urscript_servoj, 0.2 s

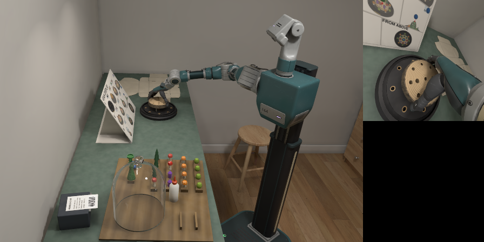R joints 115 127 -119 82 52 -49 43, 173 -765 70, 1 0 -100, 32 -95 1, 96, tips 16 -23 117, 21 117 117, 4 117 119, -13 114 118, -28 109 99. Torso joints 718. Base. Camera 1236 729 965, -57 -67 -49, -78 62 6
servoj([2.0146, 2.2101, -2.0825, 1.4258, 0.9054, -0.8508, 0.7430])
rq_move(0)
set_thumb([0.016, -0.023, 0.117])
set_index([0.021, 0.117, 0.117])
set_middle([0.004, 0.117, 0.119])
set_ring([-0.013, 0.114, 0.118])
set_little([-0.028, 0.109, 0.099])
set_torso([0.718])
set_base([0.000, 0.000, 0.0000])

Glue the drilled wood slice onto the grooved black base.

servoj([2.0194, 2.2101, -2.0960, 1.4216, 0.9005, -0.8404, 0.7481])
set_thumb([0.011, -0.010, 0.121])
set_index([0.019, 0.104, 0.122])
set_middle([0.006, 0.105, 0.122])
set_ring([-0.011, 0.104, 0.121])
set_base([0.000, 0.000, -0.0002])
